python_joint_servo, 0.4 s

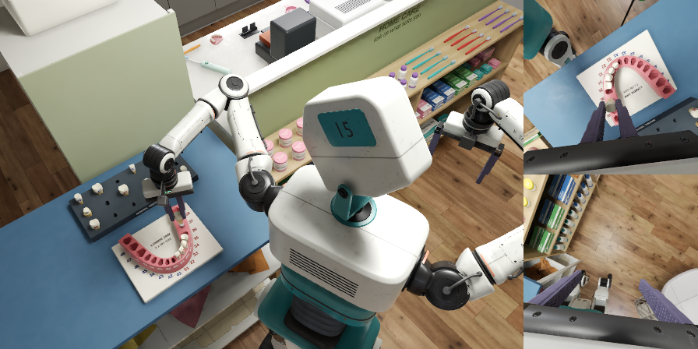R joints 131 35 -103 98 -56 97 -120, 412 -155 293, 0 0 -100, 0 -100 0, 128. L joints 107 42 65 136 72 90 45, -47 477 153, -1 1 -100, -72 69 1, 23. Torso joints 388. Base. Camera -471 -140 1235, 50 35 -79, 54 -84 -4
right.servo_j([2.287, 0.616, -1.800, 1.702, -0.974, 1.697, -2.086])
right.gripper.move(0.128)
left.servo_j([1.864, 0.739, 1.130, 2.377, 1.256, 1.571, 0.783])
left.gripper.move(0.023)
torso.move(0.388)
base.move(0.000, 0.000, 0.000)

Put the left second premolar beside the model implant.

left.servo_j([1.869, 0.768, 1.121, 2.400, 1.254, 1.564, 0.771])
left.gripper.move(0.000)
